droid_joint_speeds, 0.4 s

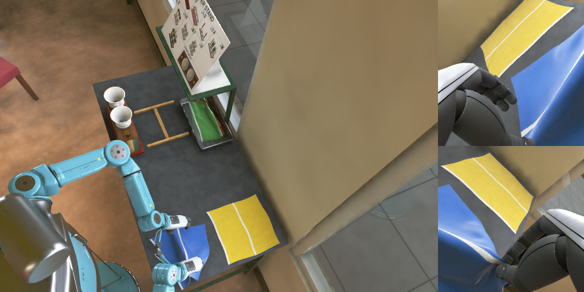R joints 45 31 -60 113 18 -87 62, 480 -122 92, 1 0 -100, 100 -1 1, 0, tips 17 38 123, 17 53 124, 4 45 125. L joints 83 19 -114 99 32 -67 103, 491 56 44, 1 0 -100, -100 0 -1, 53, tips 15 -13 125, 21 -81 125, 4 -81 126. Torso joints 357. Base. Camera 344 -339 1500, 28 42 -86, 91 -39 10

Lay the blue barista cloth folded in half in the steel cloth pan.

[0.00, 0.00, 0.00, 0.00, 0.00, 0.00, 0.00, 1.00, 0.000, 0.000, 0.000, 0.000, 0.000, 0.000, 0.000, 0.000, 0.000, -0.10, -0.07, -0.02, -0.13, -0.08, 0.04, 0.03, 0.44, 0.000, 0.000, 0.000, 0.000, 0.000, 0.000, 0.000, 0.000, 0.000, 0.000, 0.000, 0.000, 0.000]
